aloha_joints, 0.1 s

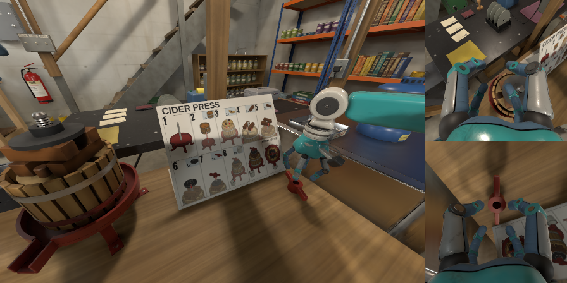R joints 22 56 -32 99 58 -87 4, 406 -389 795, 1 1 -100, 88 47 1, 57, tips 0 -35 123, 35 0 123, 0 35 123, -35 0 123. L joints 48 75 -38 123 62 -52 168, 520 251 1096, 70 -39 -60, 1 -83 56, 49, tips 0 31 123, 32 0 123, 0 -31 123, -32 0 123. Torso joints 481. Base. Head -17 30. Camera 163 -26 1099, 83 -25 -50, -29 -96 0
[0.845, 1.311, -0.659, 2.149, 1.090, -0.913, 2.940, 0.39, 0.000, 0.031, 0.123, 0.032, 0.000, 0.123, 0.000, -0.031, 0.123, -0.032, 0.000, 0.123, 0.389, 0.969, -0.565, 1.735, 1.014, -1.522, 0.071, 0.45, 0.000, -0.035, 0.123, 0.035, 0.000, 0.123, 0.000, 0.035, 0.123, -0.035, 0.000, 0.123, 0.481, 0.000, 0.000, 0.000, -0.298, 0.524]

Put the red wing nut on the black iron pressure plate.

[0.845, 1.311, -0.659, 2.149, 1.090, -0.913, 2.940, 0.38, 0.000, 0.031, 0.123, 0.032, 0.000, 0.123, 0.000, -0.032, 0.123, -0.032, 0.000, 0.123, 0.370, 0.937, -0.593, 1.696, 0.970, -1.472, 0.051, 0.46, 0.000, -0.036, 0.124, 0.035, 0.000, 0.123, 0.000, 0.035, 0.123, -0.035, 0.000, 0.123, 0.481, 0.000, 0.000, 0.000, -0.296, 0.524]
